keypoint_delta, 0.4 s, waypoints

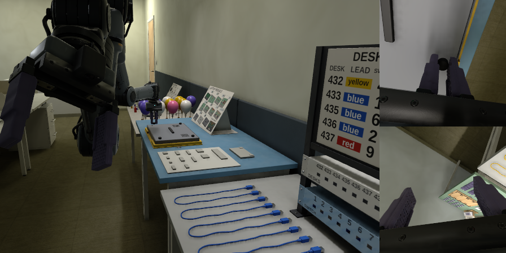R -140 101 293, 8 74 -67, 61 49 62, 94. L -218 404 1681, 0 100 0, -96 0 -27, 17. Base. Camera 490, 0 25 97, 100 -1 0

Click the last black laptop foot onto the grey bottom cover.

R500500500 L476502574506501503496500501 B500500500
